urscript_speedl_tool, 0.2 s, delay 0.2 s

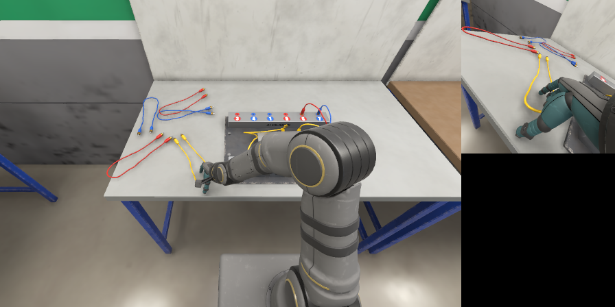R -98 639 408, -33 94 -9, -25 0 97, 51, tips 14 -3 104, 13 85 105, 5 37 61. Base. Head 0 50. Camera 650, 0 77 64, 100 0 0

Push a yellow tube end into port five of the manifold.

speedl(in_tool([0.023, 0.001, -0.181, 0.00, 0.00, 0.00]), a=5)
rq_move(94)
set_thumb([0.003, 0.006, -0.002])
set_index([0.001, -0.008, 0.000])
set_middle([0.000, 0.000, 0.000])
set_base([0.000, 0.000, 0.00])
set_head([0.00, 0.00])
